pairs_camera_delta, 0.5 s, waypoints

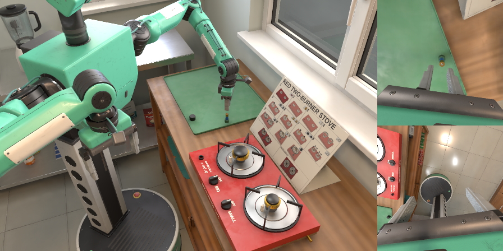R -180 87 798, 5 76 65, -73 48 -49, 110. L 187 -96 1568, 6 76 65, -24 64 -73, 30. Base. Camera 1055, -6 -76 -65

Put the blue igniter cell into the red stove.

R: position x=-1 y=+0 z=+0 | L: position x=+0 y=+32 z=+21 rotation rx=+0.2 ry=+0.0 rz=-0.7 | base forward=+0 left=+0 turn_left=+0.0
